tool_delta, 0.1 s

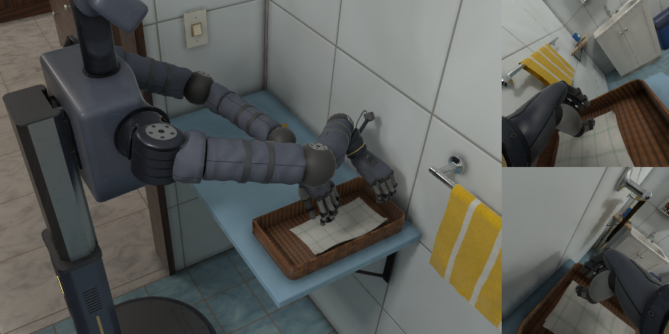R 361 1045 1128, 22 98 1, 68 -15 -72, 26, tips 15 26 125, 21 68 125, 4 67 125, -12 68 122, -28 70 109. L 178 1045 1025, 21 96 -19, -63 29 73, 26, tips 15 -26 124, 21 -68 125, 4 -68 125, -12 -67 121, -28 -70 109. Base. Camera 1152, 0 65 76, 100 0 0

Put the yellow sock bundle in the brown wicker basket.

R495501497501500499501t500500500i500501500m500501500r500499500l500500500 L496507497499499497502t500504500i500496500m500496500r500495500l500496500 B500500500
